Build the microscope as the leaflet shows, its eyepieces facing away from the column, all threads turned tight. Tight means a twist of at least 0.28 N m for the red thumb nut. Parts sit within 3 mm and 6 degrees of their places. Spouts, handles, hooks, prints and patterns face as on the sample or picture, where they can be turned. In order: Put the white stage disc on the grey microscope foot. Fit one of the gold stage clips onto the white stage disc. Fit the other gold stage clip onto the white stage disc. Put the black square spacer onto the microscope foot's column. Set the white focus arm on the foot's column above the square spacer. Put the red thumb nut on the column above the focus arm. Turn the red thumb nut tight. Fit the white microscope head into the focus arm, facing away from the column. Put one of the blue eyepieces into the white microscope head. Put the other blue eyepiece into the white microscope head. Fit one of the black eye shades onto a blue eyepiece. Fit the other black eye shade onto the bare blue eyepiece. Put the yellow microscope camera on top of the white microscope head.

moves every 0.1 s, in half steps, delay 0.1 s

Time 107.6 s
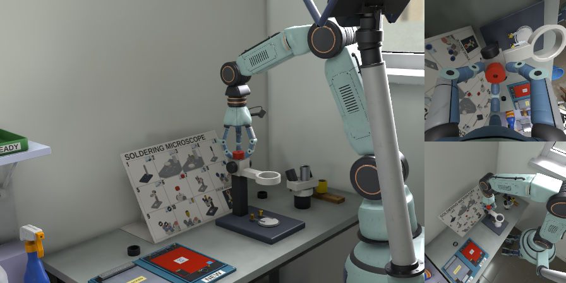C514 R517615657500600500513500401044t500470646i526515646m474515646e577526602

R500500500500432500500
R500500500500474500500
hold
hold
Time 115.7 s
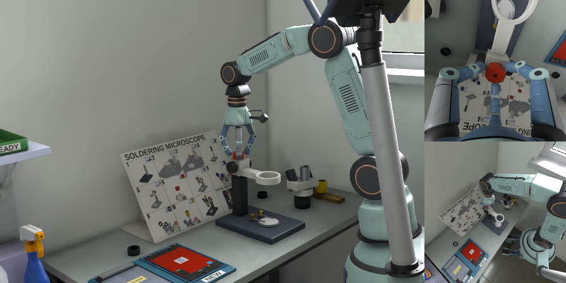C514 R517615657500600500427500432045t500470646i526516646m474515646e578526602

R500500500500386500500
R500500500500386500500
R500500500500384500500
R500500500500386500500
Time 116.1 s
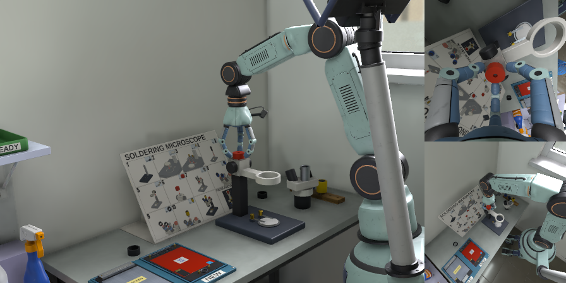C514 R517615657500600500503500400045t500470646i526516646m474515646e577526602

R500500500500412500500
R500500500500458500500
hold
hold
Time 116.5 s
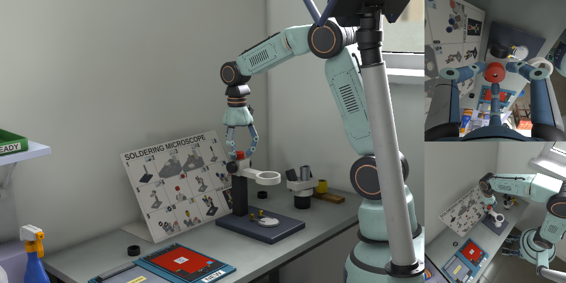C514 R517615657500600500551500414045t500470646i526516646m474515646e577526602

hold
hold
R500502500
hold
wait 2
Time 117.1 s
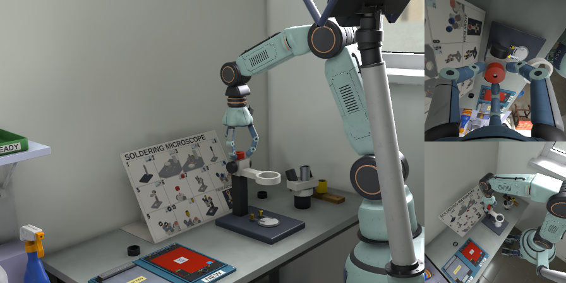C514 R517615657500600500551500414045t500470646i526516646m474515646e577526602

Rt500504500i497498500m504498500
hold
Ri497498500m504498500
Rt500504500i497498500m504497500
Ri497498500m504497500
Rt500499500i497498500m499500500
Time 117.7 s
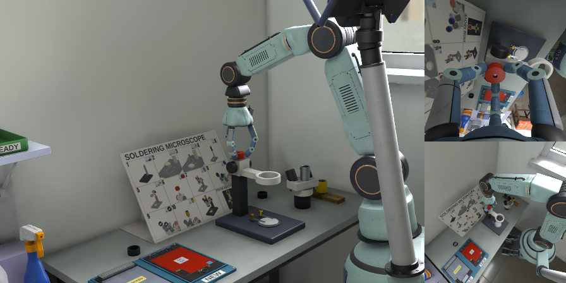C514 R517615657500600500551500414036t500474646i522513647m478513647e577526602

Rt500506498i492495497m509495496
Rt500519491i477487487m524486486
Rt500525488i472484482m530482481
hold
Rt500522489m528483482
hold
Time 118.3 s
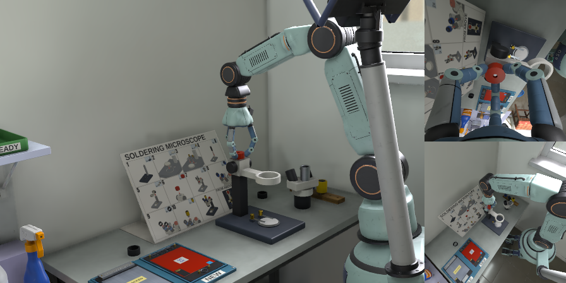C514 R517615657500600500551500414031t500477646i520512646m480512646e577526602

hold
R500500500500512500500
R500500500500528500500
R500500500500552500500
R500500500500570500500
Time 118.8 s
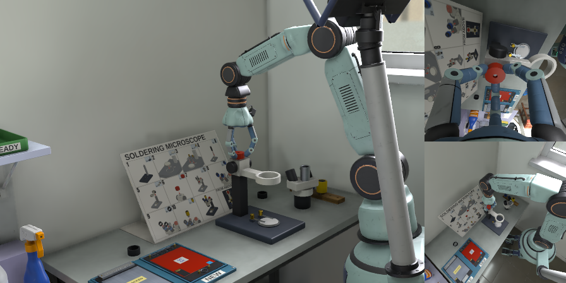C514 R517615657500600500532500405031t500477645i520512646m480512646e577526602

R500500500500578500500
R500500500500578500500
R500502500500578500500
R500502500500580500500
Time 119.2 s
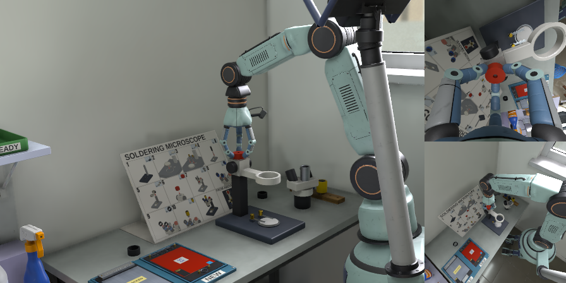C514 R517615657500600500474500403031t500477645i520512645m480512646e577526602

R500502500500580500500
R500502500500580500500t500525487i470482480m531481479
R500502500500578500500t500528485i467481476m534479475
R500502500498578499500t500530482i464479472m537477471
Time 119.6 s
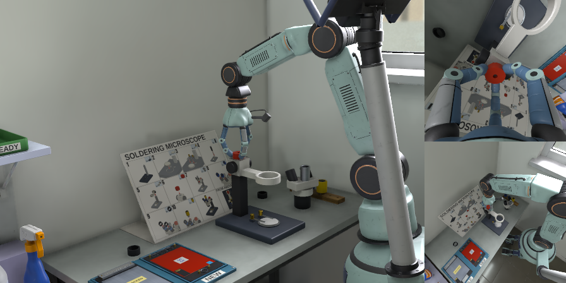C514 R517615657499600501425500434031t500477645i520512645m480512646e578526602

R500502500498580499500
R499502502500582500500t500528484i466480475m534479474
R498500499500582500500t500529484i466480474m535478473
R498500499500580500500t500530483i464479472m536477471
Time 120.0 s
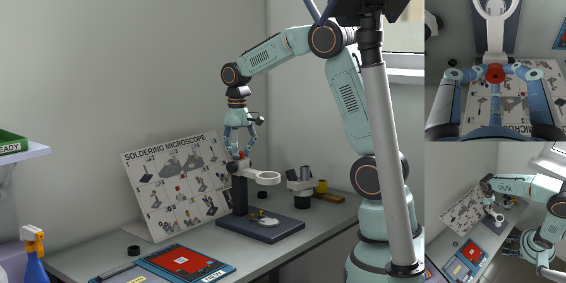C514 R517615657499600501402500481030t500477645i520512645m480512646e577526602

R499502502500580500500
R499500502500578500500
R499500502498578499500
R499502502498580499500t500528484i466480475m534479474
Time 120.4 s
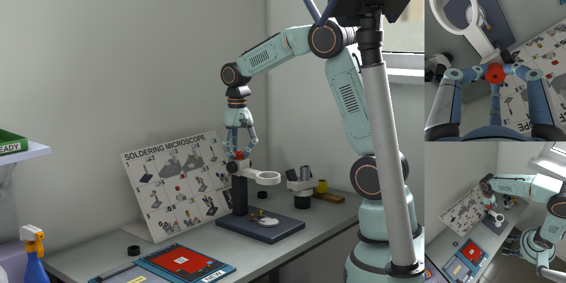C514 R517615657500600501408500539030t500477645i520512645m480512646e577526602

R499500502500580500500t500529484i466480474m535479473
R499500502500580500500t500530483i464479472m536478472
R499502502500580500500
R499502502500578500500
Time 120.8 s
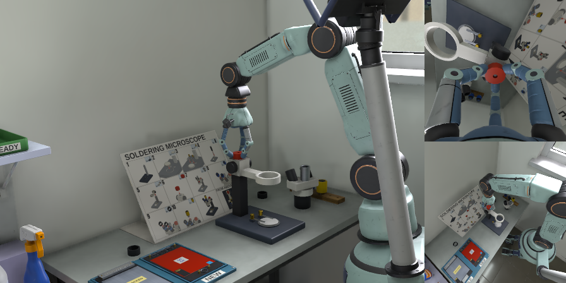C514 R517616657500600500451500587030t500477645i520512645m480512645e577526602

R499500502500580500500
R499500502500582500500
R499502502500580500500
R500502500500580500500
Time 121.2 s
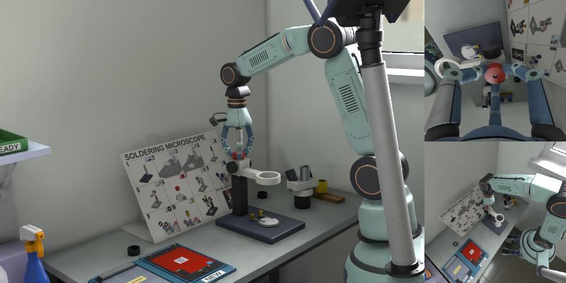C514 R517616657500600500509500600030t500477645i520512645m480512645e577526602

R499500502500580500500
R499500502500580500500
R500500500500578500500t500528484i467480475m534479474
R500500500500578500500i466480474m535479473
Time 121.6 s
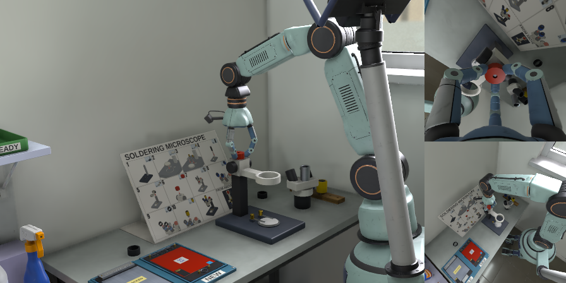C514 R517616657500600500557500582030t500477645i519512645m480512646e577526602

R500500500500580500500t500524488i471483481m530482480
R500500500500580500500t500521490i474484484m527483483
R500502500500582500500
R500502500500580500500t500525487i470482480m531481479
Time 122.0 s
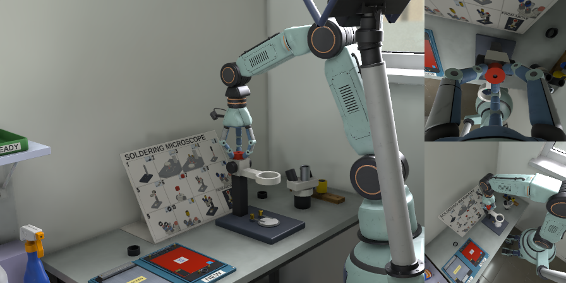C514 R517616657500600500596500528031t500477645i520512645m480512646e577526602

R500502500500578500500t500523488i472483482m529482481
R500502500500574500500t500526486i469482478m532481477
R500500500500546500500t500529483i466480474m535479473
Rt500531482i464479472m537478471
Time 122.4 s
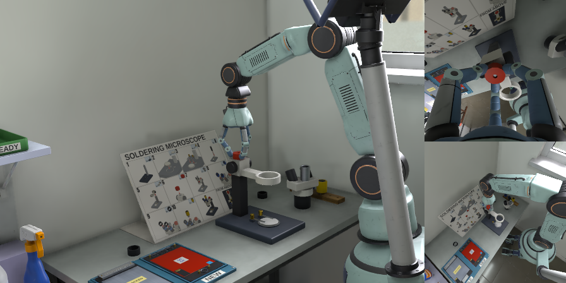C514 R517616657500600500598500479030t500477645i520512645m480512646e577526602

R500500500500502500500t500526486i470482478m532481478
Rt500522489i474484483m527483483
Rt500517493i480488489m521487489
Rt500506498i492496497m508495497
Rt500499500i501500500m500501500
Rt500497500i502501500m498501500
Rt500497500i503502500m497502500
Ri502501500
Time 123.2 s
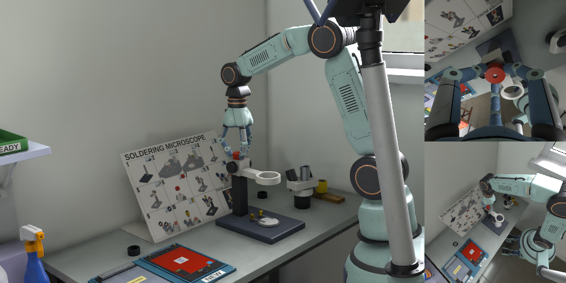C514 R517616657500600500598500478037t500473646i522513646m477513646e577526602

hold
Rt500499500i502501500m498501500
R500500500500498500500t500498500
R500500500500482500500i502501500
R500500500500458500500
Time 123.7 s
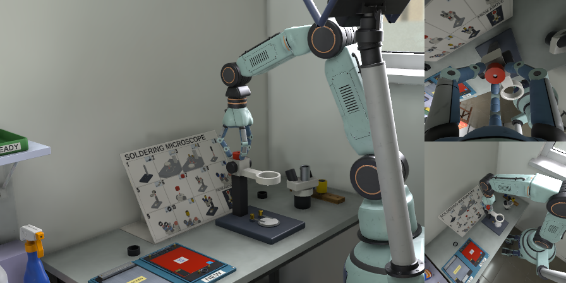C514 R517616657500600500599500484042t500471646i525515646m475515646e577526602

R500498500500424500500t500499500
R500498500500396500500
R499498502500384500500
R499498502500380500500
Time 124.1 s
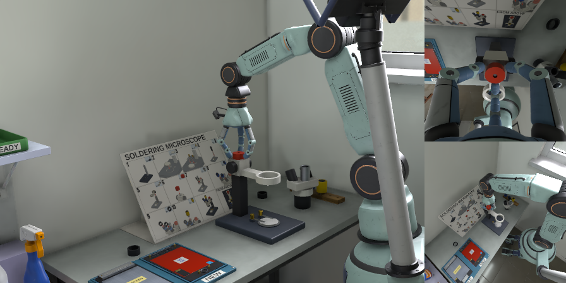C514 R517615657500600500586500550044t500470646i525515646m474515646e577526602

R500500500500382500500
R501500498499382502500
R500500500499380502500i501500500
R500500500500380500500
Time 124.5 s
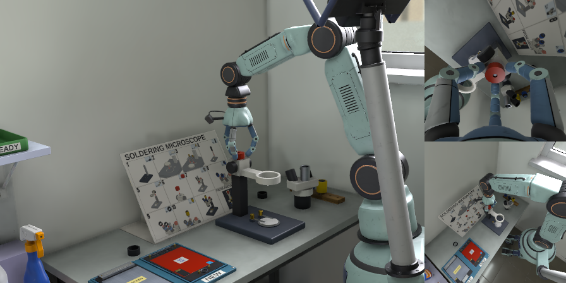C514 R517615657500600500516500599044t500470646i526515646m474515646e577526602

R500500500502380501500
R500500500500382500500
R500500500500382500500
R500500500500384500500
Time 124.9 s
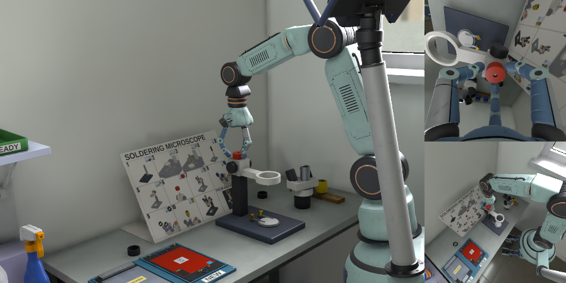C514 R517615657500600500442500581044t500470646i526515646m474515646e577526602

R500500500500382500500
R500500500500380500500
R500500500500380500500
R500500500500382500500
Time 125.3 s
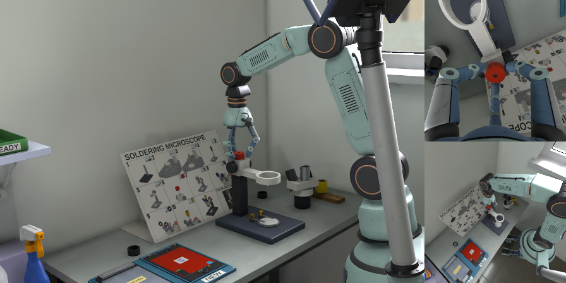C514 R517615657500600500400500497044t500470646i526515646m474515646e577526602

R500500500500382500500
R500500500500380500500
R500500500500380500500
R500500500502382501500
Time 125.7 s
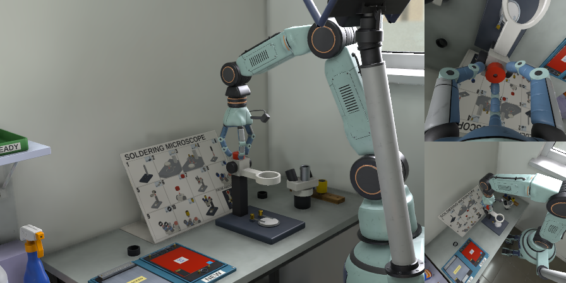C514 R517615657500600500430500428044t500470646i526515646m474515646e577526602

R498500499502380501500
R500500500500380500500
R500500500500382500500
R500500500500390500500
